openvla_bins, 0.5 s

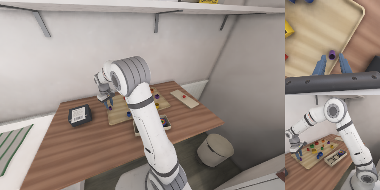R -249 79 717, 1 79 62, -60 50 -63, 33. Base. Camera 560, 0 -78 -62

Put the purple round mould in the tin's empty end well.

129 134 135 128 128 128 68 128 128 128
